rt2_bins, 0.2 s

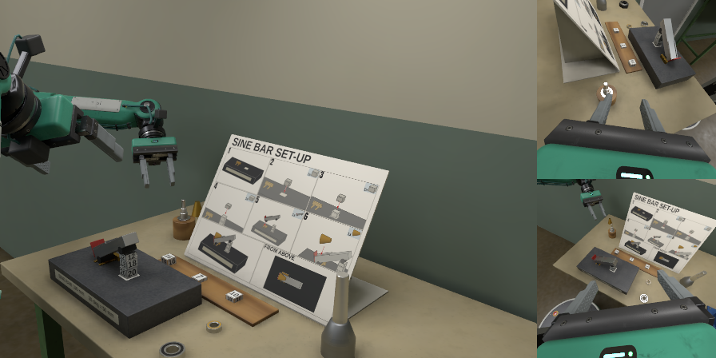R 449 -76 1148, 43 64 -63, 90 -38 23, 110. L 566 421 953, 9 -75 -66, -99 -12 1, 52. Base. Camera 555 -829 1343, 22 93 -30, 98 -22 2

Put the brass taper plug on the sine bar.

0 128 128 128 128 128 128 0 134 139 124 118 126 157 135 128 128 128
